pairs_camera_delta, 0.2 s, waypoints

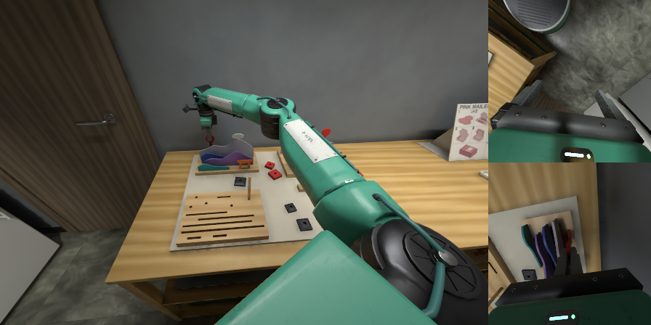R -172 -124 820, -1 78 63, -8 -63 77, 5. L -513 226 210, 0 77 63, -82 36 -44, 110. Base. Head -34 39. Camera 564, 0 -77 -63

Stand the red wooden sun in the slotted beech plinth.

R: position x=+0 y=-15 z=-13 rotation rx=+0.2 ry=-0.2 rz=-0.5 grip=-5 | L: position x=-1 y=+0 z=+1 rotation rx=-0.3 ry=+0.0 rz=+0.0 | base forward=+0 left=+0 turn_left=+0.0
